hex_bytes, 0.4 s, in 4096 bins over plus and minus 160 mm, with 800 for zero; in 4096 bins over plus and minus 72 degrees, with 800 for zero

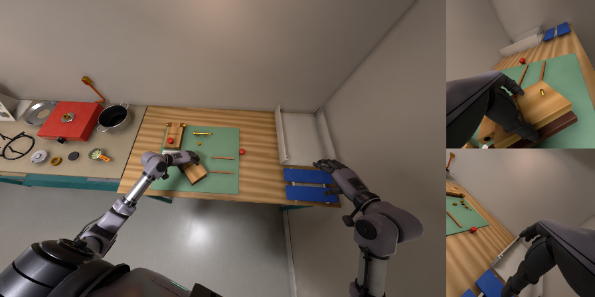R 385 572 147, -7 94 33, -21 -34 92, 96, tips 15 -12 123, 26 105 124, 5 106 125, -16 106 122, -40 102 103. L -184 789 269, 18 98 -6, -83 12 -54, 81, tips 16 1 126, 24 -87 128, 5 -102 125, -16 -102 122, -40 -104 102. Base. Camera 1720, 0 90 43, 100 0 0

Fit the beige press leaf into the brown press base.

8008008008008008000008008008008008008008008008008008008008008008007FC7FD7ED80F8007FC86B8037D07EB7F88247FA80080080080080F7FE800800800800800800
